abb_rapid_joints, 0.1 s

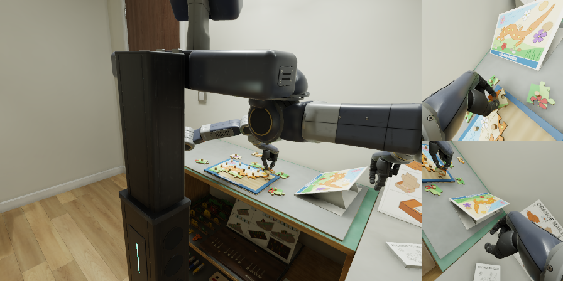R joints 101 98 -99 103 118 -45 -35, 403 -410 190, 3 2 -100, 91 42 4, 12, tips 15 28 125, 15 66 126, 6 44 74, -10 40 66, -21 39 60. L joints 23 44 -76 100 20 -75 38, 480 -20 83, 4 -2 -100, -90 42 -5, 1, tips 15 -34 124, 16 -55 125, 7 -45 63, -10 -42 56, -22 -42 51. Torso joints 634. Base. Camera -398 -443 518, 71 63 -32, 68 -74 4
T_ROB_R: MoveAbsJ [101.1,98.3,-99.0,102.9,117.9,-45.1,-35.1], vmax, fine, tool0;
T_ROB_R: g_MoveTo 12.3;
T_ROB_R: Set_thumb [14.8,27.5,124.6];
T_ROB_R: Set_index [15.4,65.8,125.6];
T_ROB_R: Set_middle [6.4,43.8,74.4];
T_ROB_R: Set_ring [-9.6,40.4,65.8];
T_ROB_R: Set_little [-21.3,38.7,59.6];
T_ROB_L: MoveAbsJ [23.2,43.9,-76.1,100.0,20.4,-75.1,38.3], vmax, fine, tool0;
T_ROB_L: g_MoveTo 0.8;
T_ROB_L: Set_thumb [14.8,-34.5,123.9];
T_ROB_L: Set_index [16.1,-55.3,125.4];
T_ROB_L: Set_middle [6.8,-45.2,62.9];
T_ROB_L: Set_ring [-10.2,-42.2,56.2];
T_ROB_L: Set_little [-21.8,-41.6,51.3];
Set_torso [634.0];
Set_base [0.0,0.0,0.0];

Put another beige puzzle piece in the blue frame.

T_ROB_R: g_MoveTo 11.8;
T_ROB_R: Set_thumb [14.9,26.8,124.6];
T_ROB_R: Set_index [15.3,65.6,125.5];
T_ROB_R: Set_middle [6.1,43.0,73.9];
T_ROB_R: Set_ring [-9.6,40.4,65.1];
T_ROB_R: Set_little [-21.0,38.8,59.1];
T_ROB_L: MoveAbsJ [26.4,36.7,-78.8,108.3,6.9,-87.5,51.5], vmax, fine, tool0;
T_ROB_L: g_MoveTo 0.0;
T_ROB_L: Set_thumb [16.2,-50.7,118.6];
T_ROB_L: Set_index [19.0,-39.2,118.8];
T_ROB_L: Set_middle [6.8,-45.3,63.2];
T_ROB_L: Set_ring [-10.4,-42.4,56.1];
T_ROB_L: Set_little [-21.1,-40.7,52.0];
Set_base [0.0,0.1,0.0];
